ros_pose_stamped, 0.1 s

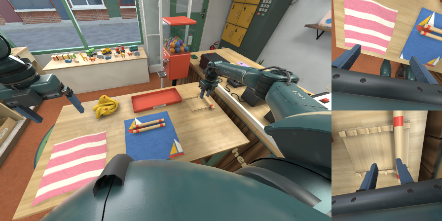R 551 -471 871, 0 0 -100, 5 -100 0, 41. L 439 216 1087, 0 0 -100, 0 -100 0, 110. Base. Head -20 48. Camera 103 -27 1361, 63 -23 -74, -34 -94 0
right_pose: {position: {x: 0.5513, y: -0.4713, z: 0.8715}, orientation: {x: 1.000, y: 0.027, z: 0.000, w: 0.002}}
right_gripper: {position: 0.0406}
left_pose: {position: {x: 0.4389, y: 0.2156, z: 1.0873}, orientation: {x: 1.000, y: 0.001, z: 0.000, w: 0.000}}
left_gripper: {position: 0.1100}
base: {forward: 0.0000, left: 0.0000, turn_left: 0.000}
head: {pan: -0.350, tilt: 0.839}

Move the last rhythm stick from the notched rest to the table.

right_pose: {position: {x: 0.5575, y: -0.5024, z: 0.8677}, orientation: {x: 1.000, y: -0.027, z: 0.001, w: 0.005}}
left_pose: {position: {x: 0.4390, y: 0.2158, z: 1.0870}, orientation: {x: 1.000, y: 0.001, z: 0.000, w: 0.000}}
base: {forward: -0.0001, left: 0.0002, turn_left: 0.000}
